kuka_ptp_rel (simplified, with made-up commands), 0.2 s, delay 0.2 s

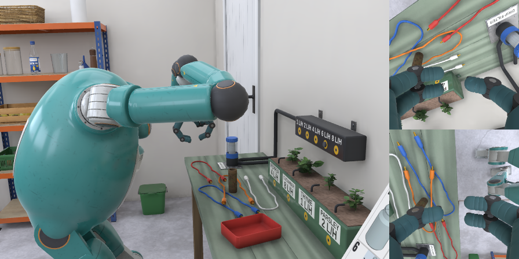R joints 99 58 -49 138 -78 101 108, 320 -105 226, 7 5 -100, -99 9 -7, 24, tips 0 -21 129, 12 20 131, -12 20 131. L joints 74 54 -24 138 -106 115 136, 417 154 226, 38 -10 -92, 56 82 14, 24, tips 0 21 130, 12 -20 130, -12 -20 130. Torso joints 425. Base. Camera 115 -1222 497, 18 96 -20, 98 -19 -3

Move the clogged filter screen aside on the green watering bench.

R: PTP_REL {A1 0.04, A2 -0.15, A3 -0.10, A4 -0.17, A5 -0.07, A6 0.04, A7 -0.03}
L: PTP_REL {A1 -0.16, A2 0.11, A3 0.09, A4 -0.08, A5 -0.04, A6 -0.13, A7 -0.21}
SET_base({forward 43.3, left -1.6, turn_left -1.53})
